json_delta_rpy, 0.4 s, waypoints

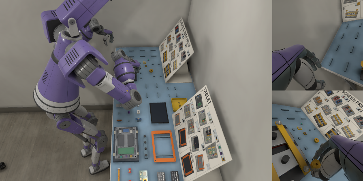R 401 -13 78, 1 0 -100, 100 -1 1, 21, tips 14 29 124, 23 65 125, 6 64 125, -10 43 56. L 383 323 123, 0 1 -100, -90 -43 0, 33, tips 15 -23 124, 24 -71 125, 6 -71 125, -10 -40 66. Base. Camera -151 -986 1112, 34 58 -74, 86 -51 0

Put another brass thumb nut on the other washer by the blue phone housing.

{"right": {"position": {"x": -8.2, "y": 11.7, "z": -3.3}, "rotation": {"roll": 0.0, "pitch": 0.2, "yaw": 2.4}, "grip": 0.06, "thumb": {"thumb_x": 0.7, "thumb_y": 9.9, "thumb_z": -2.7}, "index": {"index_x": -0.8, "index_y": -6.1, "index_z": -1.7}, "middle": {"middle_x": -0.2, "middle_y": -3.5, "middle_z": -1.6}, "ring": {"ring_x": 0.0, "ring_y": -0.8, "ring_z": 0.5}}, "left": {"position": {"x": 0.1, "y": 0.0, "z": -0.1}, "thumb": {"thumb_x": 0.1, "thumb_y": 0.2, "thumb_z": 0.0}, "index": {"index_x": 0.0, "index_y": -0.1, "index_z": 0.0}, "middle": {"middle_x": 0.0, "middle_y": -0.1, "middle_z": 0.0}, "ring": {"ring_x": 0.4, "ring_y": 0.3, "ring_z": -0.4}}}
